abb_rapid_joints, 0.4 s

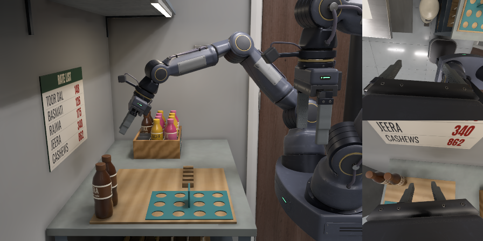R joints -15 46 4 65 -32 46 18, 691 -76 222, 53 11 -84, 20 -98 0, 45. L joints -8 -26 -15 104 -27 98 -10, 218 382 336, 0 0 -100, 0 -100 0, 110. Torso joints 535. Base. Camera 437 1048 510, 5 -97 -23, -100 -5 -2
T_ROB_R: MoveAbsJ [-14.7,45.6,4.1,64.7,-32.4,45.6,17.8], vmax, fine, tool0;
T_ROB_R: g_MoveTo 44.8;
T_ROB_L: MoveAbsJ [-8.2,-26.1,-15.3,103.9,-26.9,98.3,-10.4], vmax, fine, tool0;
T_ROB_L: g_MoveTo 110.0;
Set_torso [535.4];
Set_base [0.0,0.0,0.0];

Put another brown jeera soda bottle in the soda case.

T_ROB_R: MoveAbsJ [-20.4,56.3,7.5,51.2,-31.9,48.4,12.9], vmax, fine, tool0;
